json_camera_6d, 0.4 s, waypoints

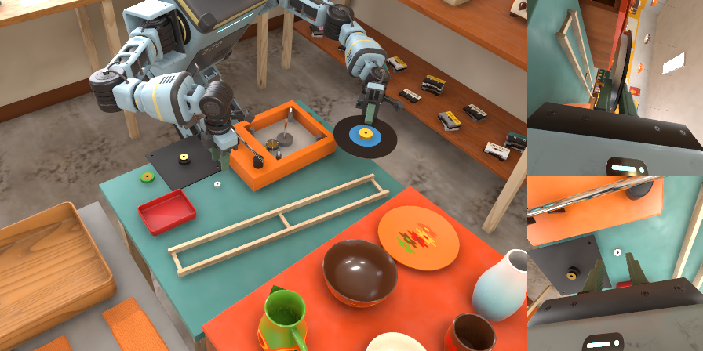R -118 -39 1343, -2 69 72, 57 60 -56, 38. L 297 -149 1401, -27 69 -67, 3 -69 -73, 13. Camera 1030, 3 -69 -72
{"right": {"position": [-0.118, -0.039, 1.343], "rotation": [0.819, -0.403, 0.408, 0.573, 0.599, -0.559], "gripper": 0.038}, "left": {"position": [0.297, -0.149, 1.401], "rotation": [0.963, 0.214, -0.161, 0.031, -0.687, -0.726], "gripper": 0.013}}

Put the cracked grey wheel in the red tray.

{"right": {"position": [-0.059, -0.110, 1.347], "rotation": [0.819, -0.403, 0.409, 0.574, 0.598, -0.560], "gripper": 0.048}, "left": {"position": [0.297, -0.150, 1.400], "rotation": [0.963, 0.214, -0.161, 0.034, -0.695, -0.718], "gripper": 0.000}}
